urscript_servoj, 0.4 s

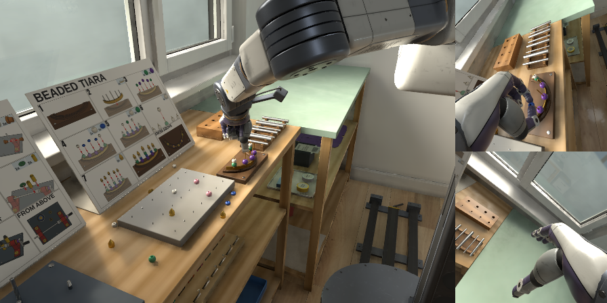R joints 117 78 -92 134 -99 83 -123, 431 -281 356, 0 0 -100, 100 0 0, 96, tips 15 -12 123, 21 106 124, 4 106 125, -13 107 122, -28 104 102. L joints 89 64 -119 112 100 -28 -23, 451 205 73, -9 -5 -99, -50 87 0, 1, tips 17 -35 106, 19 -56 108, 7 -45 64, -10 -41 58, -22 -41 52. Torso joints 707. Base. Camera 113 969 475, 41 -80 -44, -89 -45 -1
servoj([2.0496, 1.3534, -1.6025, 2.3438, -1.7329, 1.4568, -2.1418]) # right
rq_move(0) # right
set_thumb([0.015, -0.012, 0.123]) # right
set_index([0.021, 0.106, 0.124]) # right
set_middle([0.004, 0.106, 0.125]) # right
set_ring([-0.013, 0.107, 0.122]) # right
set_little([-0.028, 0.104, 0.102]) # right
servoj([1.5579, 1.1101, -2.0765, 1.9490, 1.7437, -0.4912, -0.4098]) # left
rq_move(253) # left
set_thumb([0.017, -0.035, 0.106]) # left
set_index([0.019, -0.056, 0.108]) # left
set_middle([0.007, -0.045, 0.064]) # left
set_ring([-0.010, -0.041, 0.058]) # left
set_little([-0.022, -0.041, 0.052]) # left
set_torso([0.707])
set_base([0.000, 0.000, 0.0000])

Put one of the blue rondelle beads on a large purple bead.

servoj([1.5305, 1.0972, -2.0799, 1.9341, 1.7325, -0.4671, -0.4133]) # left
rq_move(255) # left
set_thumb([0.018, -0.038, 0.105]) # left
set_index([0.019, -0.053, 0.106]) # left
set_little([-0.021, -0.041, 0.052]) # left
set_base([0.000, 0.000, 0.0001])
